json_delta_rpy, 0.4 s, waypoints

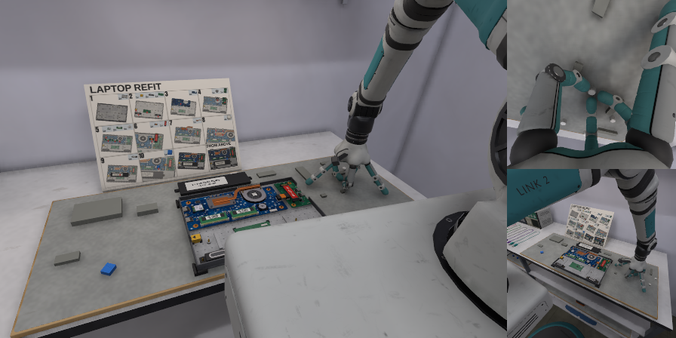R 608 -258 17, 0 0 -100, 90 -43 1, 20, tips 0 -18 132, 112 -36 130, 10 14 133, -11 15 132, -112 -37 130. Base. Camera -2 248 501, 81 -27 -52, -29 -96 5

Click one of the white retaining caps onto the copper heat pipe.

{"arm": {"position": {"x": 0.0, "y": 0.0, "z": 0.1}, "grip": 0.03, "thumb": {"thumb_x": 0.0, "thumb_y": 8.2, "thumb_z": 0.0}, "index": {"index_x": 1.7, "index_y": -0.2, "index_z": -1.7}, "middle": {"middle_x": -4.8, "middle_y": -6.5, "middle_z": 0.0}, "ring": {"ring_x": 4.8, "ring_y": -6.4, "ring_z": 0.0}, "little": {"little_x": -1.0, "little_y": -0.5, "little_z": -1.0}}, "base": {"forward": 0.0, "left": -0.5, "turn_left": 0.0}}
